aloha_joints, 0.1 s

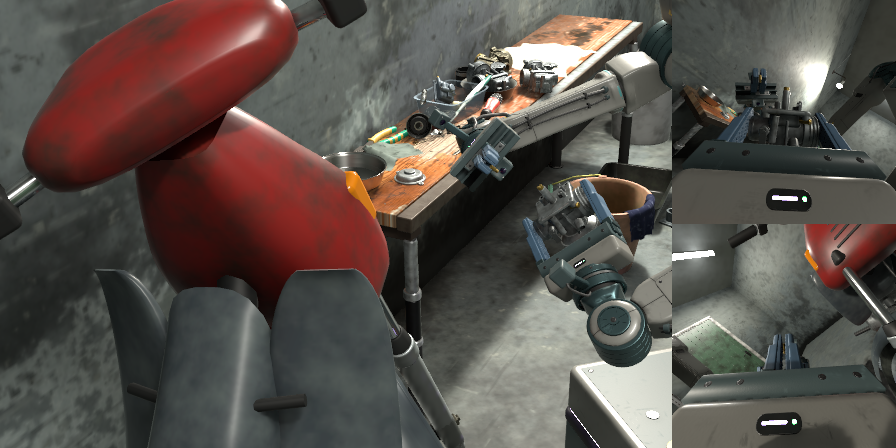R joints -6 8 79 -62 78 -61, 456 -122 720, 31 92 25, 68 -3 -73, 4. L joints 0 -6 61 106 -99 107, 391 -16 684, -1 -91 42, -71 31 64, 87. Torso joints 695. Camera 939 1084 1264, -18 -88 -44, -97 23 -5
[-0.007, -0.112, 1.072, 1.854, -1.736, 1.870, 0.79, -0.096, 0.146, 1.383, -1.090, 1.368, -1.067, 0.04, 0.695]

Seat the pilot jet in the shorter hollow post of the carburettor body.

[-0.008, -0.113, 1.073, 1.856, -1.737, 1.871, 0.70, -0.066, 0.039, 1.313, -1.100, 1.501, -1.142, 0.00, 0.696]
